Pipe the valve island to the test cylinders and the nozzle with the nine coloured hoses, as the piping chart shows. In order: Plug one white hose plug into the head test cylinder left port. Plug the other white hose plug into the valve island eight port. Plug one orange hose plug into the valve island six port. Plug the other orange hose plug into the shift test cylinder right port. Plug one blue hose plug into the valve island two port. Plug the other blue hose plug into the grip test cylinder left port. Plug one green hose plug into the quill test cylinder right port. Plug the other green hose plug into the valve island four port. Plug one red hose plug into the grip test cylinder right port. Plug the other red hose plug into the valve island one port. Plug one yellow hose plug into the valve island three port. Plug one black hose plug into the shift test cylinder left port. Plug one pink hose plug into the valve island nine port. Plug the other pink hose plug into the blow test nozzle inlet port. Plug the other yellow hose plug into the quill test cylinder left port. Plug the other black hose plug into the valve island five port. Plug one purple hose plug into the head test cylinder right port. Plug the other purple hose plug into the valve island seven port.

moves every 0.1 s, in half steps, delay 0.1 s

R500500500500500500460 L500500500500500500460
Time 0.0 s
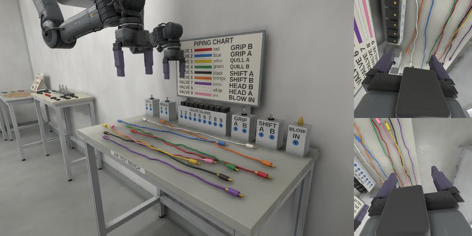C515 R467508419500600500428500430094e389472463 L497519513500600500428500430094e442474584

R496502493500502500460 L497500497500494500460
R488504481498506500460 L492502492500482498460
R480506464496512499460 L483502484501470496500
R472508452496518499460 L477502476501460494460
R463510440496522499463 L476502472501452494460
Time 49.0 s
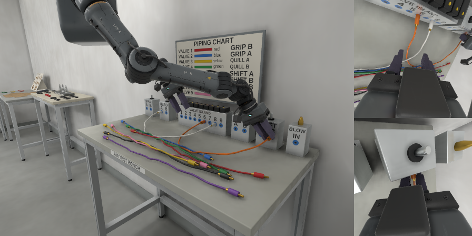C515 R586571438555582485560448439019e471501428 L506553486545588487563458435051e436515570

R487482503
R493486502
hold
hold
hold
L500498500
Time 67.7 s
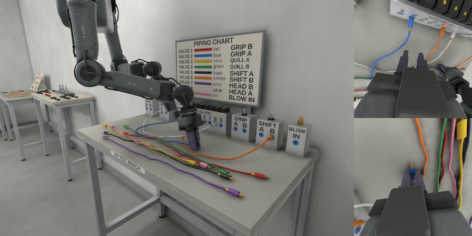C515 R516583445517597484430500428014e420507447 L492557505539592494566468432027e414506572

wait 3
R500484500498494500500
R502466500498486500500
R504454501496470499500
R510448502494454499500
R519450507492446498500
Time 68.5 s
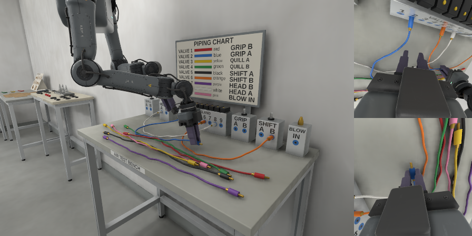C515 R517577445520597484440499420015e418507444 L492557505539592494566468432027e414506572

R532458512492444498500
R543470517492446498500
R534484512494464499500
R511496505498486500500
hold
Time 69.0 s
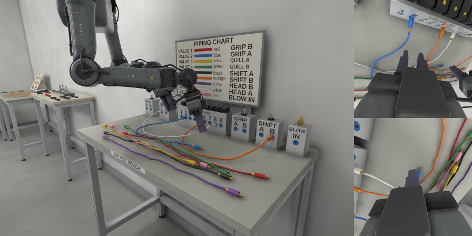C515 R525567448528595488482493402000e420506440 L493557505539592494566468432027e414506572

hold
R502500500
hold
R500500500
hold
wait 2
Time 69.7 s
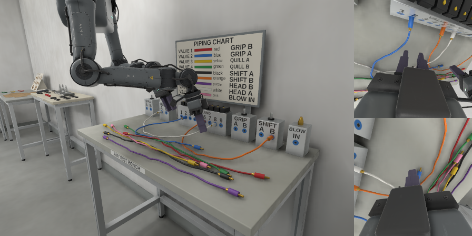C515 R525567448528595489484493402000e420506441 L492557505539592494566468432027e414506572

R500500500500500500540
R500500500500500500540
R500500500500500500540
R500500500500500500540
R500500500500500500540
R500500500500500500539
hold
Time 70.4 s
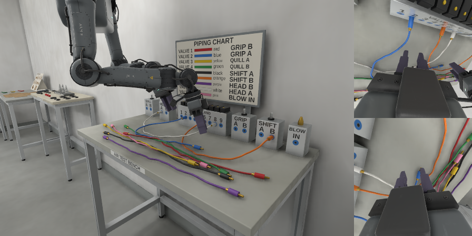C515 R525567448528595489484493402045e420506441 L492557505539592494566468432027e414506572

hold
hold
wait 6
R494500499502508500460
R489502495504518501460
R483504492506528501460
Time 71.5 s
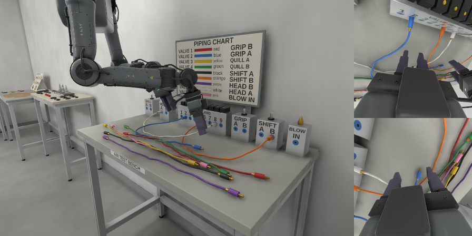C515 R524567448528595489481494402070e420506441 L492557505539592494566468432027e414506572

R478504491505536503500
R476504490505538503500
R478506491506538501469
R481504493506530501500
R488502497504518501500
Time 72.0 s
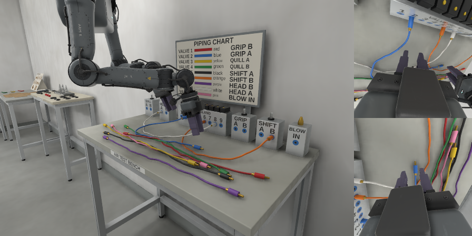C515 R519568445522597486451499413030e417507442 L492557505539592494566468432027e414506572

R496502499502508500500
R498500500
hold
hold
hold
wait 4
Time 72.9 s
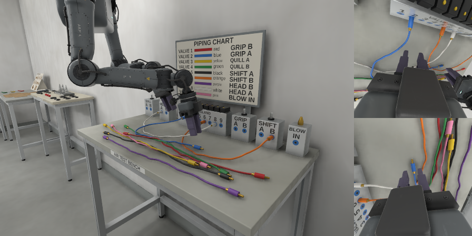C515 R517568445520597486443500418026e417507443 L492557505539592494566468432027e414506572

R500520498500502500500
R502540499
R502550500500502500500
R500550500
R500544500
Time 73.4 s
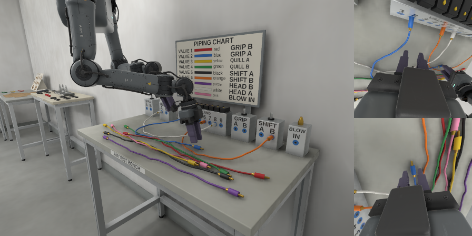C515 R517577445520597486442500418026e418507445 L492557505539592495566468432027e414506572

R500534500
R500520500500500500500
hold
hold
R500500500500500500474
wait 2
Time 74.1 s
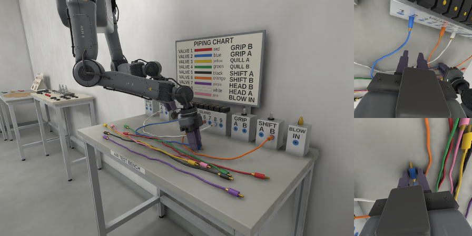C515 R517583445520597486442500418026e419507447 L492557505539592495566468432027e414506572

hold
hold
hold
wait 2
R500484500500496500500
R502468500498490500500
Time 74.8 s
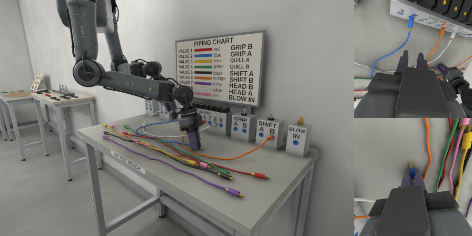C515 R517583445520597486442500418014e419507447 L492557505539592494566468432027e414506572

R504456499496474501500
R508450502494460501500
R519450507492452500500
R530456513492448500500
R543466518492448498500
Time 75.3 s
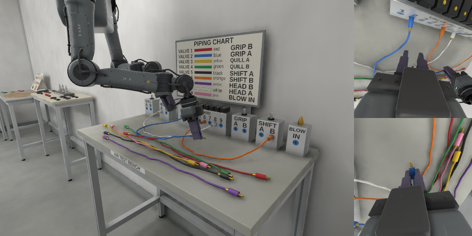C515 R519572445523596487468495406014e417507442 L492557505539592494566468432027e414506572

R549478520492450498500
R553486521492450500500
R555490521492448500500
R555492521492448500500
R555494521494450501500
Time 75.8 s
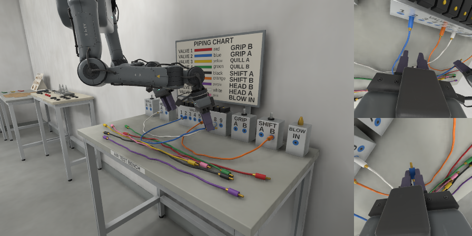C515 R533566451529595493517487402014e427506441 L492557505539592495566468432027e414506572

R554494523494450499500
R552494525492450498500
R546500521492454500500
R543508518494460501500
R539520518498476500500
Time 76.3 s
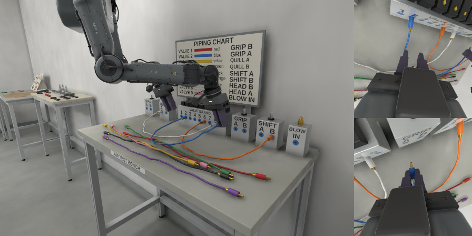C515 R547565457531595500560480422014e442504442 L492557505539592495566468432027e414506572

R533530518
R523534514500498500500
R517530508
R509518504
hold
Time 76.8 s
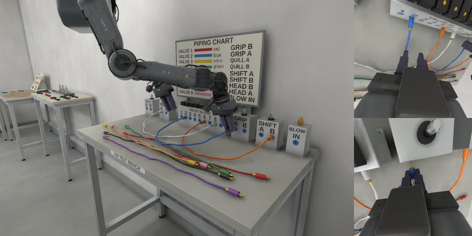C515 R555572461531595502568480430014e453501442 L492557505539592495566468432027e414506572

hold
hold
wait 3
R503498505500500498500
R506498510
R509498513
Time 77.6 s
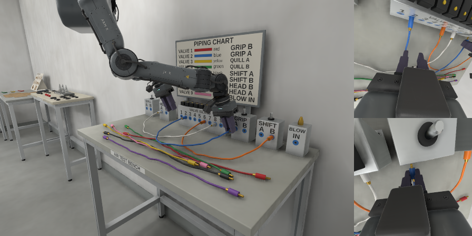C515 R556573462531595502568479430014e453500442 L492557505539592494566468432027e414506572

R512498511
R512498511500500498500
R513498513
R512498511
hold
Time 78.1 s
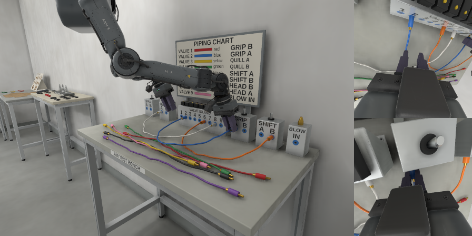C515 R558572464532595502568479430014e455500443 L492557505539592494566468432027e414506572

hold
R513496515503498497500
R517492523503498495500
R525490533506498493500
R532488538
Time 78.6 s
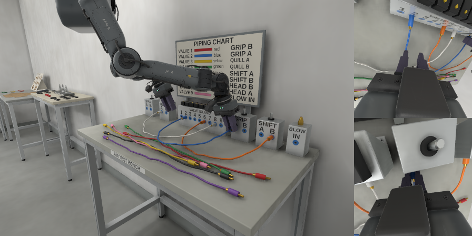C515 R558573464532595502568479430014e456500444 L492558504538592494566468432027e414506572

R531486540508496492500
R530488536506496491500
R520492521503498495500
R507498506502500499500
R502500500500500500500
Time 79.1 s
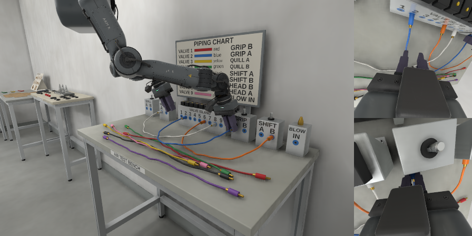C515 R558572464532595501568478430014e457499444 L491558504538592494566468432027e414506572

R502502500
R505500505
R510498511502500499500
R510498511
hold
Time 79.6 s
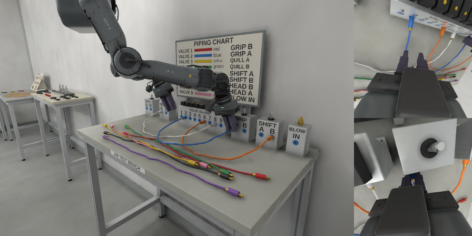C515 R558573464532595502568479430014e456499444 L492557505539592494566468432027e414506572

hold
R511496515503498497500
R516492520503498495500
R522490530506498493500
R528488538508496492500
R530488538511496488500
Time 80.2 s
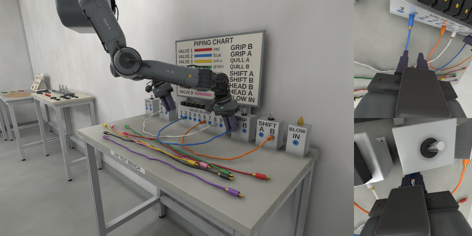C515 R558573464532595502568479429014e456499444 L492558504538592494566468432027e414506572

R530488538512496484500
R529488536514496485500
hold
R525486533505492495500
R525484533500488498500
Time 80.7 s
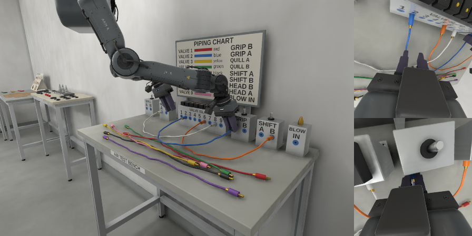C515 R559573465536593506567479429014e455500444 L491558504538592494566468432027e414506572

R525484533498494501500
R525482535495500503500
R525482535498502501500
R524484537500504498500
R524486537508504492500
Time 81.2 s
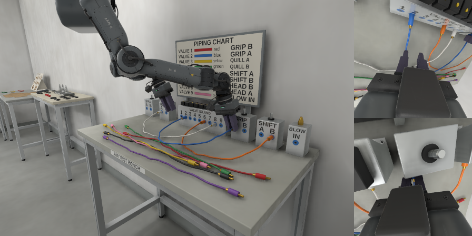C515 R559572465529596499569478431014e459498445 L491558504538592494566468432027e414506572

R524488537514502485500
R527488535513498487500
R527486535509492490500
R527486535
R527486535508494494500
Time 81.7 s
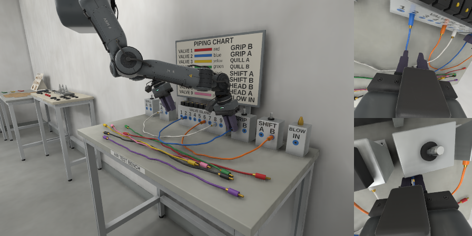C515 R559573465532595501567478429014e457499445 L491558504538592494566468432027e414506572

R527486535508494494500
hold
R525488533
R512492517503498497500
R501496502500500500500
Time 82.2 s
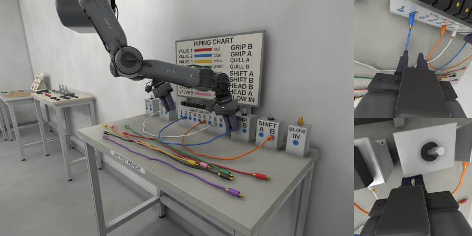C515 R559573465532595502568479430014e457499444 L491558504538592494566468432027e414506572

R497500497
R497500497500500500500
R501498504500500500500
R508496510502498499500
R506496508
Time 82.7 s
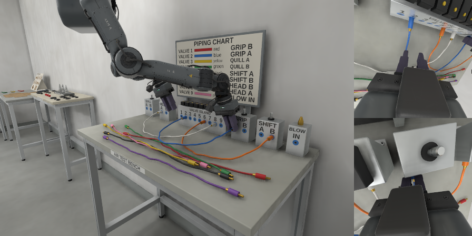C515 R559573465532595502568478430014e457499444 L493557505539592495566468432027e414506572

R503496505500500500500
R501498502
hold
hold
R501498502500500500510
R501498502500500500507
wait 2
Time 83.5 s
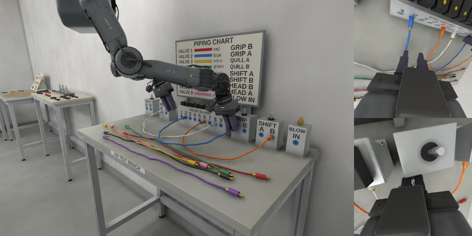C515 R559573465532595502568479430014e457499444 L492557505539592494566468432027e414506572

hold
hold
R497494497
R493484496
R490476498
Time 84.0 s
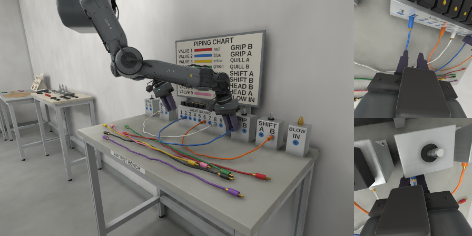C515 R559572465532595502568479430021e457499444 L492557505539592494566468432027e414506572

R492476500
R494482501
R498492501
hold
hold
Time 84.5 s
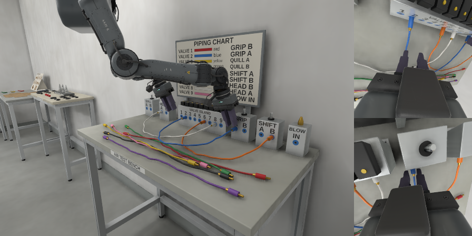C515 R557567465532595502568479430021e454500444 L492557505539592494566468432027e414506572

R500500500
R500496500 L500496500
R500482500e498484500 L500482500e500482500
R500466500e498466500 L500466500e500464500
R502454500e498458500 L502454500e502456500
